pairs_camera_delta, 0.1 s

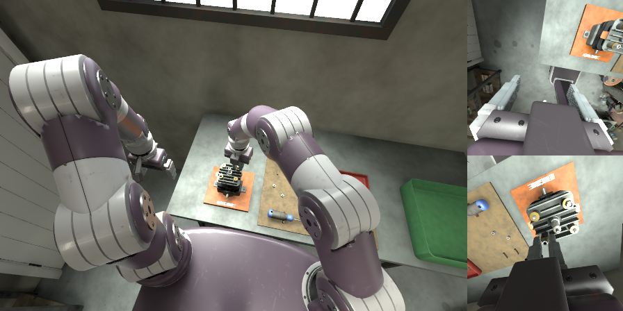R 19 40 866, 0 55 84, -92 -32 21, 17. L -251 59 724, 0 56 83, 98 17 -11, 94. Base. Camera 1722, 0 -55 -84

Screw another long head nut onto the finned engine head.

R: position x=+0 y=+0 z=+0 rotation rx=-0.1 ry=+0.0 rz=+0.1 | L: position x=+0 y=+0 z=+0 | base forward=+0 left=+0 turn_left=+0.0
